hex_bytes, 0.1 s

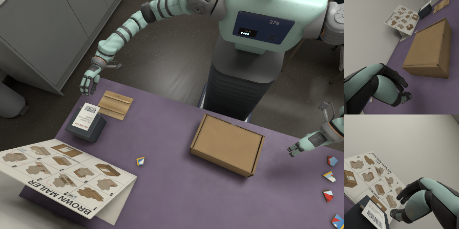R -384 710 425, -28 62 -74, -22 -79 -58, 22, tips 12 22 105, 17 57 105, 3 57 105. L 384 713 175, -8 100 -5, 86 9 50, 10, tips 12 -28 104, 18 -51 105, 3 -51 105. Base. Camera 850, -5 91 41, 100 6 0

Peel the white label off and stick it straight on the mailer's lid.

8047B382E7927FF7FFB89800800800800800800800800800800800800800800800DEE800800800800800800800800800800800800
